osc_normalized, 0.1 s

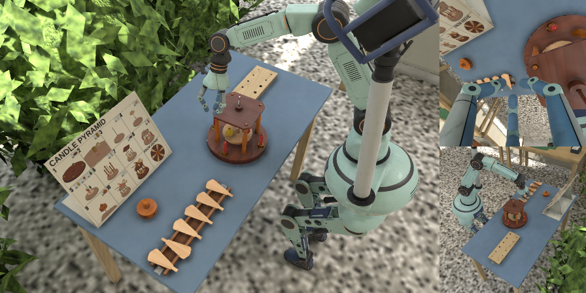R 467 222 244, -4 30 -95, -79 -59 -15, 27, tips 0 -21 146, 18 11 146, -18 11 146. Base. Camera -79 1045 1186, 34 -55 -76, -84 -54 1

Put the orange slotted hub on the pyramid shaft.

[0.000, 0.000, 0.000, 0.000, 0.000, 0.000, 0.63, 0.000, 0.000, 0.000, 0.000, 0.000, 0.000, 0.000, 0.000, 0.000, 0.000, 0.082, -0.002]
